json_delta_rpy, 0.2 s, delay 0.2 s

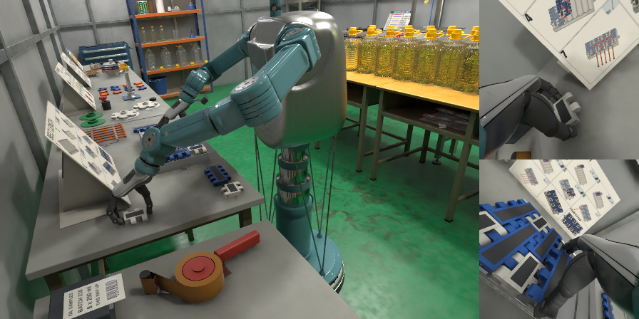R 455 -93 914, 5 -7 -100, 97 26 3, 96, tips 15 -20 118, 21 112 121, 4 110 124. L 582 370 867, 0 0 -100, -97 -23 0, 64, tips 15 -6 125, 21 -85 125, 4 -85 126. Base. Camera 390 1154 1365, -13 -89 -43, -98 18 -8

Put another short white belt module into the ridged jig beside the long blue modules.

{"right": {"position": {"x": 0.0, "y": 0.0, "z": -4.1}}, "left": {"grip": 0.54, "thumb": {"thumb_x": 0.0, "thumb_y": -0.2, "thumb_z": 0.0}, "index": {"index_x": 0.0, "index_y": 3.2, "index_z": 0.0}, "middle": {"middle_x": 0.0, "middle_y": 4.1, "middle_z": 0.0}}}
